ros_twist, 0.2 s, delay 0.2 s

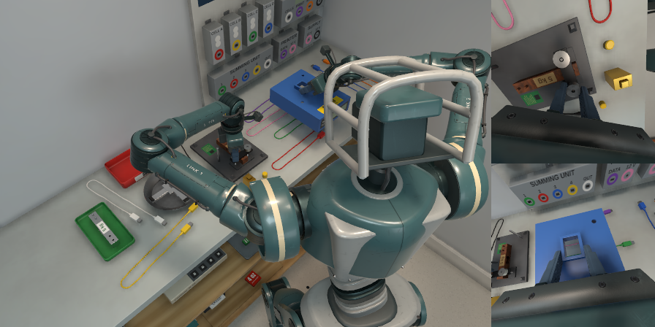R 585 -73 180, 62 34 -71, 49 -87 1, 41. L 448 215 71, 0 0 -100, -100 4 0, 24. Base. Camera -384 358 1003, 64 -14 -76, -23 -97 -2

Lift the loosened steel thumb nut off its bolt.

right_twist: {linear: {x: 0.000, y: 0.000, z: 0.000}, angular: {x: 0.00, y: 0.00, z: 0.00}}
right_gripper: {position: 0.031}
left_twist: {linear: {x: 0.003, y: 0.000, z: 0.015}, angular: {x: 0.01, y: -0.02, z: 0.22}}
left_gripper: {position: 0.000}
cmd_vel: {linear: {x: 0.000, y: 0.000}, angular: {z: 0.00}}
